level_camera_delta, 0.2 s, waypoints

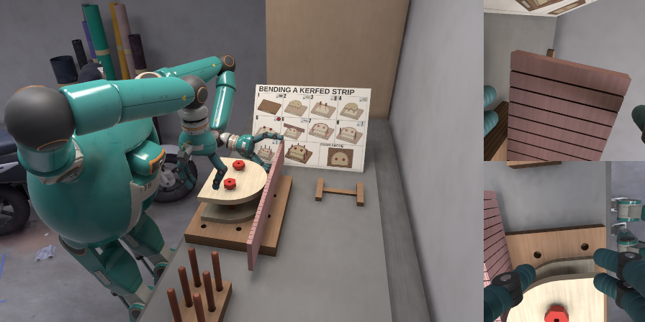R -123 494 692, 0 100 0, -96 0 29, 48, tips 0 -33 146, 12 32 147, -12 32 147. L 87 639 1048, 92 14 -36, 18 -98 9, 113, tips 0 66 145, 12 -64 147, -12 -64 147. Base. Camera 739, -3 53 85, 100 6 0

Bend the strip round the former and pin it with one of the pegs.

R500500500500500500501i500500500m500500500 L510489497508504524499t500499501i500500500m500500500 B500500500
